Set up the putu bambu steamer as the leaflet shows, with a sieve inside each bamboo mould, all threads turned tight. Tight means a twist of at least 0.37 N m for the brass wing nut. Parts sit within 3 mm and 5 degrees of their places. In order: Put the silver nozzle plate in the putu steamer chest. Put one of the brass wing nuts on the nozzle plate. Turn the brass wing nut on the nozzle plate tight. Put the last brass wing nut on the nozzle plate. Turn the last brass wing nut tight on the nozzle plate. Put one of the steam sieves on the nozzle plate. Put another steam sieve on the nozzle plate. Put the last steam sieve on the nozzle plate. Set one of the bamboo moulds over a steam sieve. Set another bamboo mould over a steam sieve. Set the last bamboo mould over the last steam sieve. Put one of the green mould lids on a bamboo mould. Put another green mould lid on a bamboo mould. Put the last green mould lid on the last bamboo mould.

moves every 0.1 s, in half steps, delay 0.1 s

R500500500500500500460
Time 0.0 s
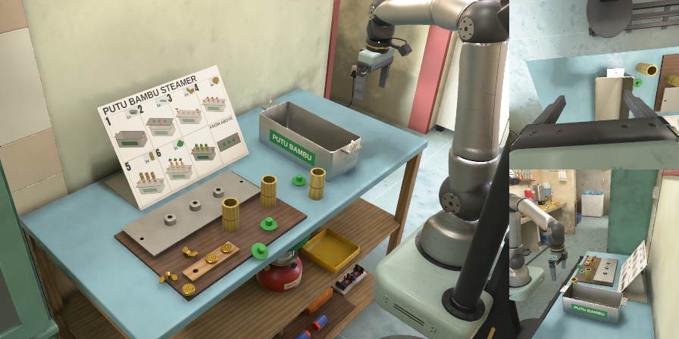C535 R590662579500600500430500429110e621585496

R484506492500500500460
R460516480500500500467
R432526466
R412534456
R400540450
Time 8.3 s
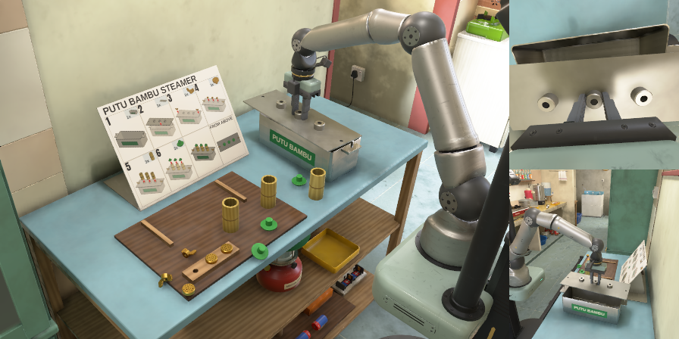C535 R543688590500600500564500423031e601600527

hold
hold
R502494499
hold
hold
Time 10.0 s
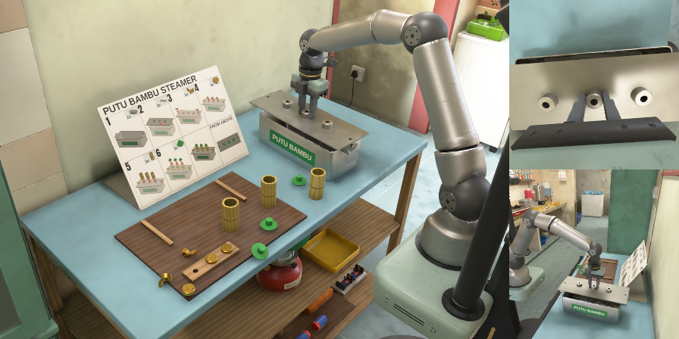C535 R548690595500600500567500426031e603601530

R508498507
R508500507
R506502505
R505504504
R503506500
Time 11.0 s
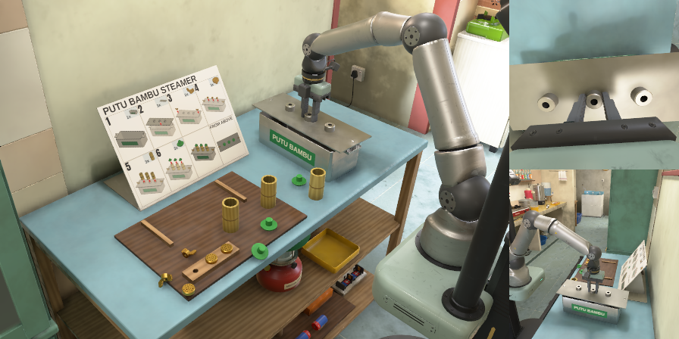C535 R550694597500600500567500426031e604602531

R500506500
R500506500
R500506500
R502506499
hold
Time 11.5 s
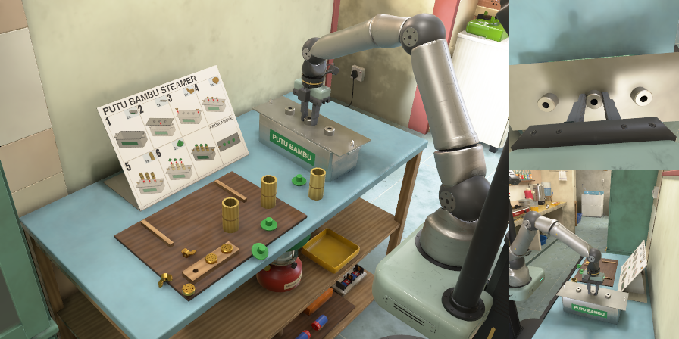C535 R551697597500600500567500426031e603603532

R500496500
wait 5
R505496494
R512496489
R517496482
R525496476500500500500
R526496475
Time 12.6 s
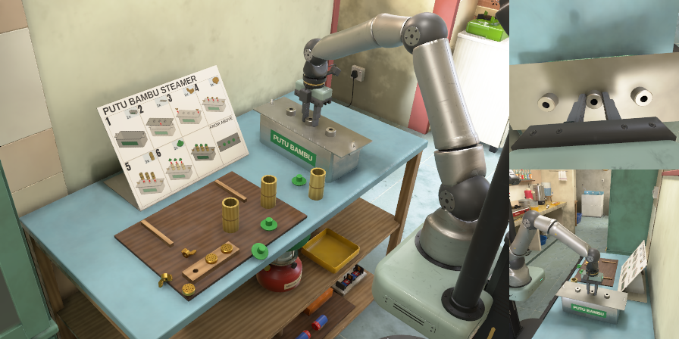C535 R552697595500600500567500426031e604602531

R525496476
R523498478
R523498478
R518498481
R513498488
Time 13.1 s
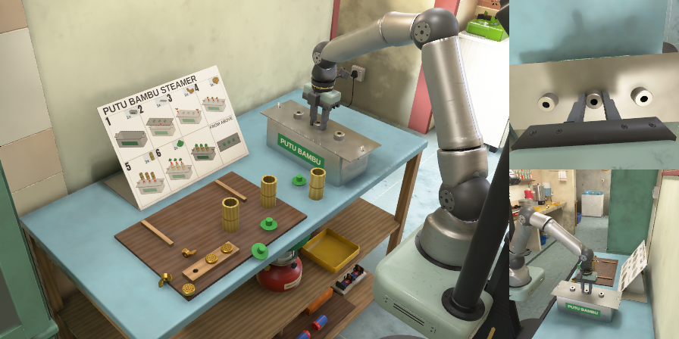C535 R558697590499600501567501426031e608598526

R503498498
R495498504
R494496505
R495496504
hold
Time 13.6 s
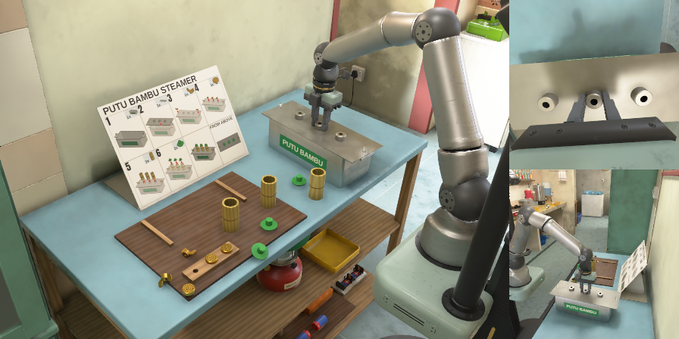C535 R558697589500600500567500426031e608597526

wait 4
R500496500500500500500
hold
hold
hold
R500500500500500500521
hold
hold
hold
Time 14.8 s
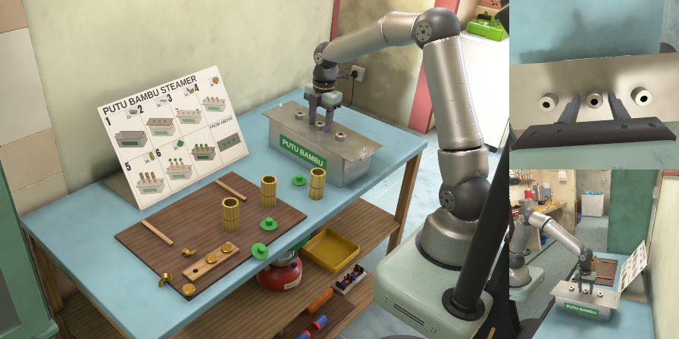C535 R558697589500600500567500426052e608597526

R499492498
R494470495500498500500
R480456480
R457460450498498501500
R438474424497496502500
R430484410495494504500
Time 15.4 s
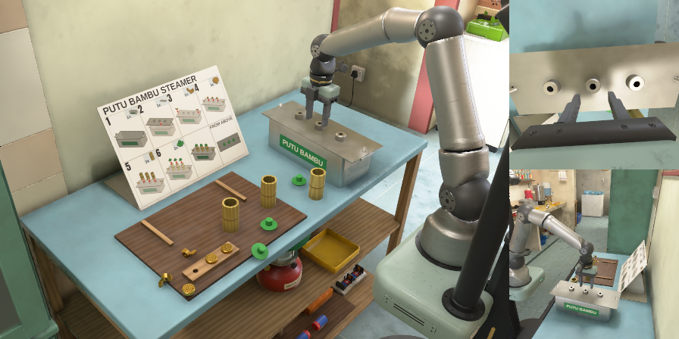C535 R555691586499600500568500426052e608595521

R426490405494494502500
R425496404494494502500
R424498405495494504500
R425498404495492504500
R425500404494492505500
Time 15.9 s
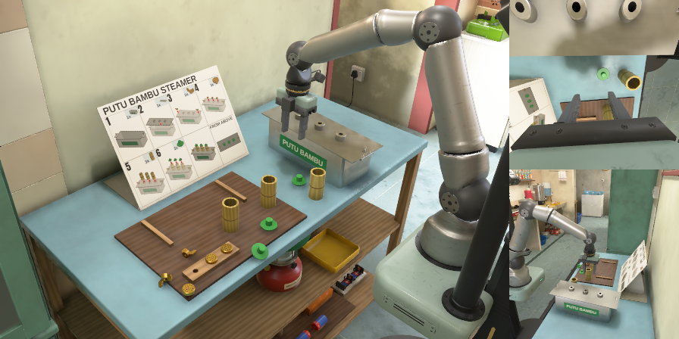C535 R533687558497600495572499431052e603593513

R424502405494492505500
R424500405494492505500
R422500403494492505500
R424502405494492505500
R425508406494492505500
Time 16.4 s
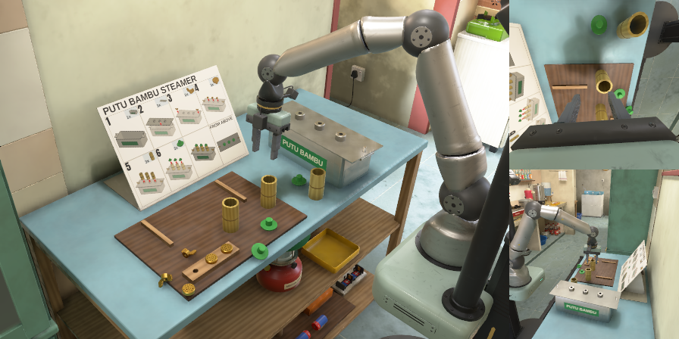C535 R514687534494599490577498436052e595594510

R425514404495494506500
R426524405495494506500
R429534408494492505500
R430546413494492505500
R432554416496494505500
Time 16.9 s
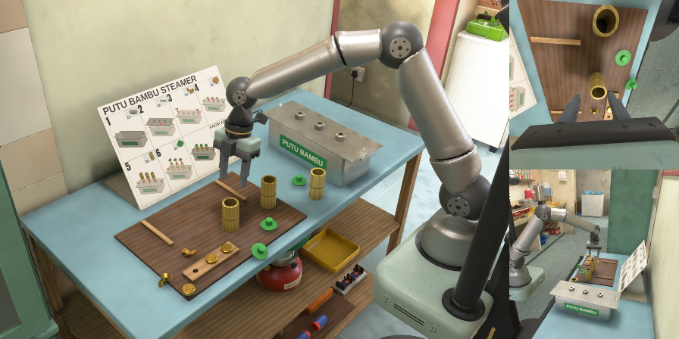C535 R492693505490598484582498442052e581601508

R434560419496494505500
R437564422496494505500
R439564426496496505500
R448556434496496505500
R461540452
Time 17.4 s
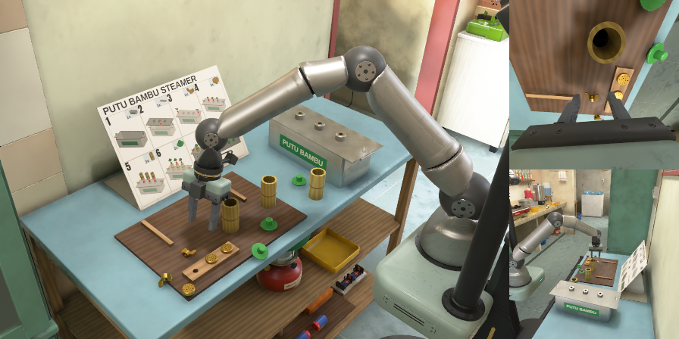C535 R474709483488597479585499447052e563614504

R476524471
R489512486
hold
hold
hold
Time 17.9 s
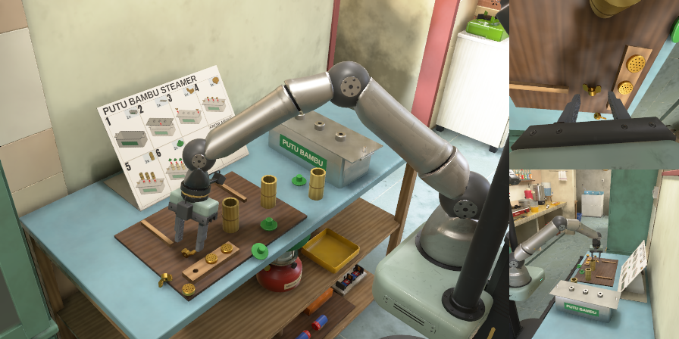C535 R468716475487597478585500448052e557620501

hold
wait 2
R497512502500502500506
R495526506500504500500
R496532505
R498528501
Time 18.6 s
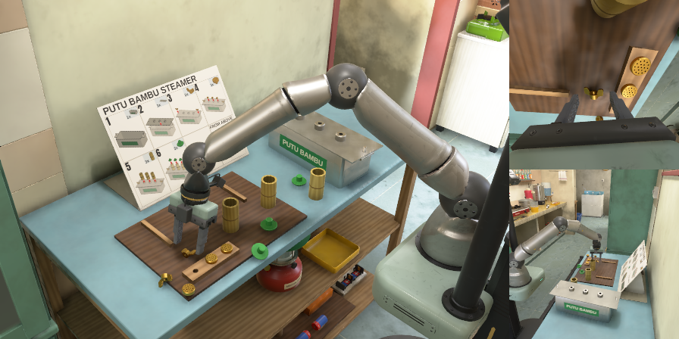C535 R468719476486597479584500446058e556621501

R500522500
R500518500
hold
hold
hold
R500502500500500500460
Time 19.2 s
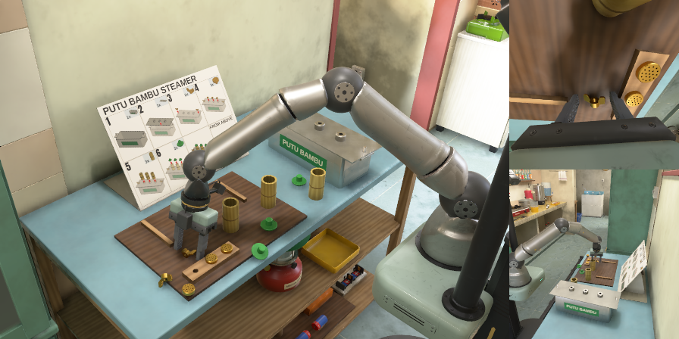C535 R468724476486597479584500446058e554623502

R500502500500500500460
R500502500500500500460
R500502500500500500490
R500502500500500500490
R500502500500500500490
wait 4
R500486500
R502466506
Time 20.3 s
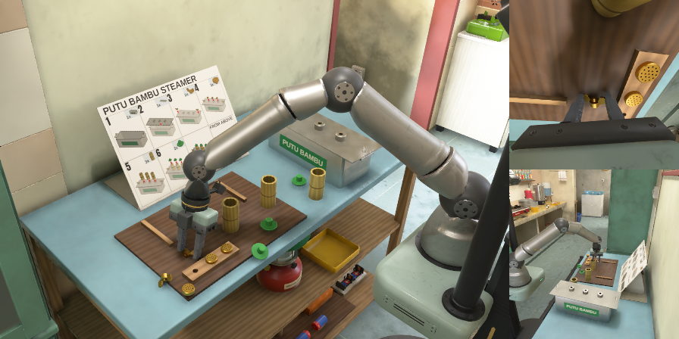C535 R468724476486597478584500446038e554623502

R509442526500502500500
R518426547
R526416565502502499500
R531412574505502496500
R533412578506502495500
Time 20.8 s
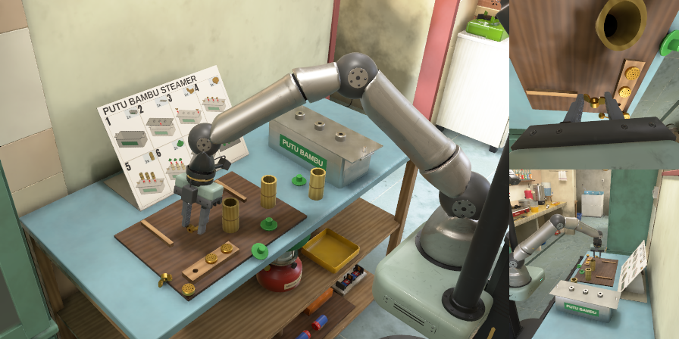C535 R471707485486597479584500445038e562615505

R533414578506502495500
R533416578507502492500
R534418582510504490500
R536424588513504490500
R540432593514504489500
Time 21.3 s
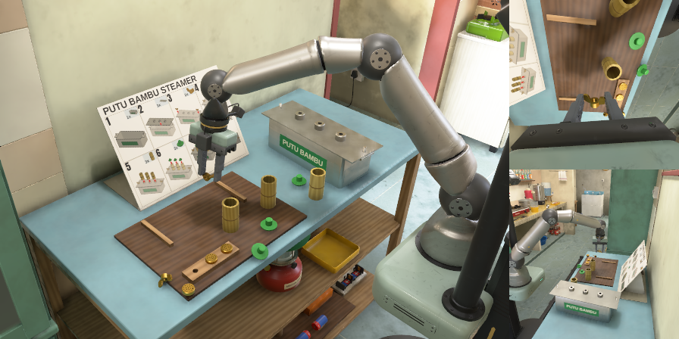C535 R479686505490598485582500443038e574606508

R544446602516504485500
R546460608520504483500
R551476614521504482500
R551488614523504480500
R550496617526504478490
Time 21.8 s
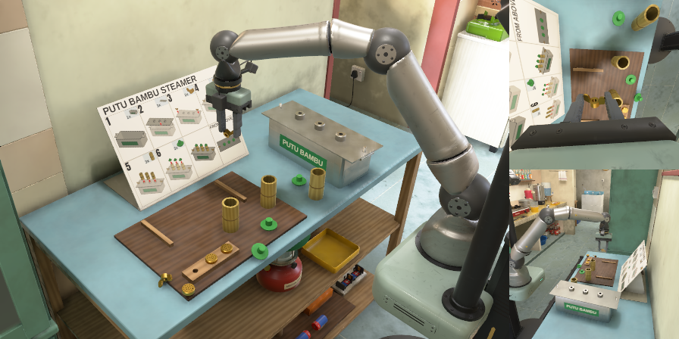C535 R493670536504600503580498440028e577604511

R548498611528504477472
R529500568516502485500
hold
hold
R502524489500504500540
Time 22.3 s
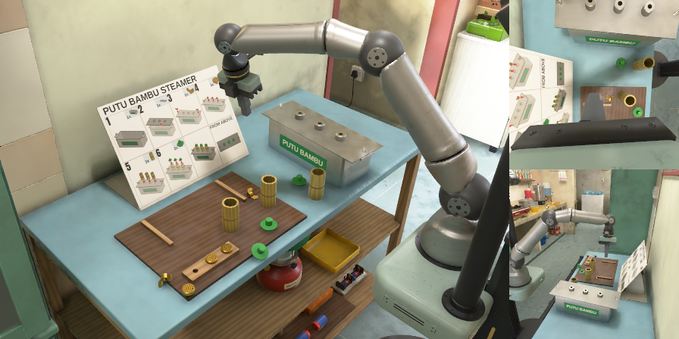C535 R502669557518597519578497437000e576607514

R506552478500510500540
R508580464501516502540
R508598454501522502512
R507608450501526502500
R507610450501526502500
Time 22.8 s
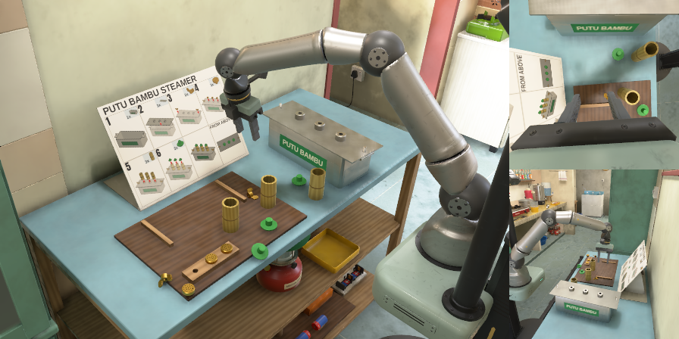C535 R504685550520597517570498429051e575607512

R508604451501524502500
R508594457501520502500
R506570468501514502500
R504544479
R502522489500502500500
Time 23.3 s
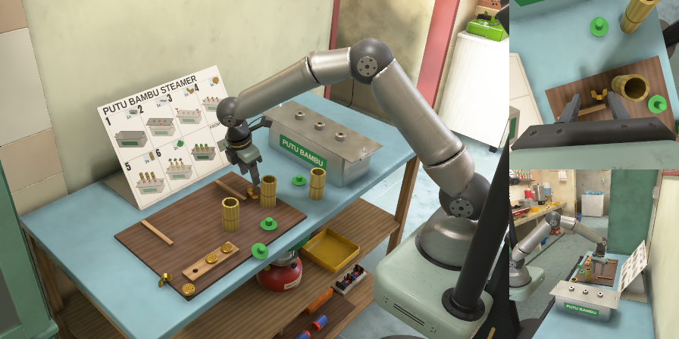C535 R506712538522597514554500416051e569610510

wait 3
R500500500
hold
hold
R502510499496504505500
R502520496494508512500
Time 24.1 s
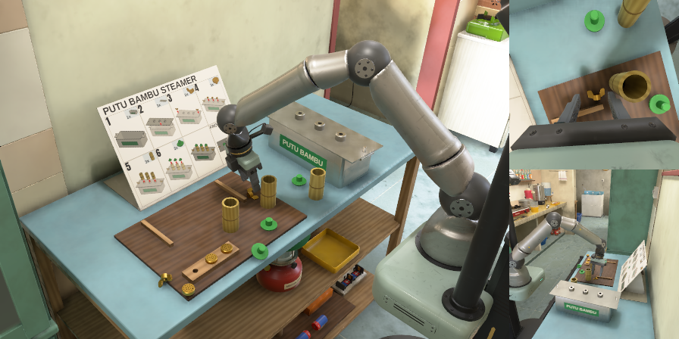C535 R506714537522597514553500416051e568611510

R500526497492508513500
R499526498493506510500
R499526498496504505500
R500522500
R500518500
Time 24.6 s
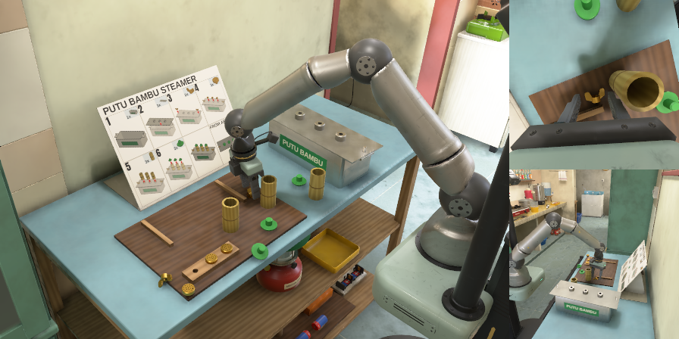C535 R506721536514599508548500412051e570611513

R500514500
hold
R500502500
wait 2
R500502500500500500460
R500502500500500500460
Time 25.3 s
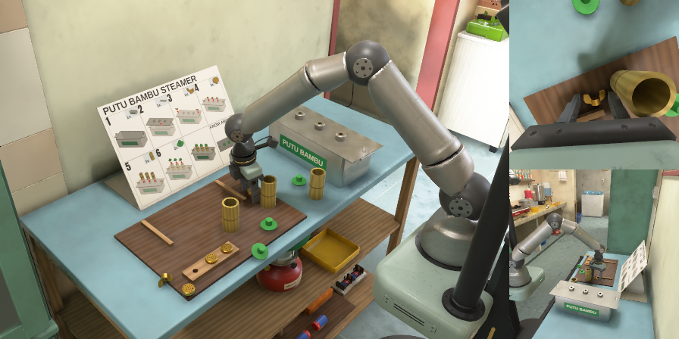C535 R506724536514599508548500412051e569613513

R500502500500500500460
R500502500500500500490
R500502500500500500490
R500502500500500500490
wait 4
R501488502
R502474503501504502500
